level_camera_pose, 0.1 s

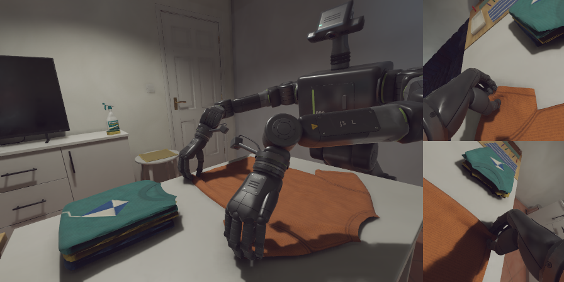R -84 277 658, 0 100 0, -81 0 -58, 16, tips 14 31 124, 21 61 125, 4 62 125, -12 61 122, -28 64 109. L 47 277 315, -1 100 -1, 72 2 69, 20, tips 15 -29 124, 21 -64 125, 4 -63 125, -12 -61 122, -28 -63 109. Base. Camera 293, -1 22 97, 100 7 0
R479569414500600500419500442016t500500500i500500500m500500500r500500500l500500500 L512569329499600499572502569020t500500500i500500500m500500500r500500500l500500500 B500500500

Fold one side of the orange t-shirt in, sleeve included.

R480570415500600500419500442009t500503500i500495500m500496500r500494500l500495500 L513571330500600499572501569014t500497501i500505500m500504501r500505500l500505500
